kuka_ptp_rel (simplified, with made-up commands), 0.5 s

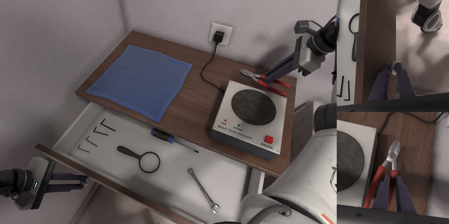R joints 49 71 -23 35 -100 90 -91, 419 -710 236, 29 18 -94, 72 -69 9, 15. L joints 21 32 -51 108 -125 72 -80, 349 26 61, 0 -51 -86, -76 56 -33, 18. Torso joints 362. Camera 120 -206 718, 50 -19 -84, -35 -94 1

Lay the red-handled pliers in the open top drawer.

R: PTP_REL {A1 11.58, A2 -2.35, A3 -6.26, A4 1.54, A5 -6.80, A6 11.91, A7 -10.96}
R: GRIP(0.3)
L: GRIP(0.1)
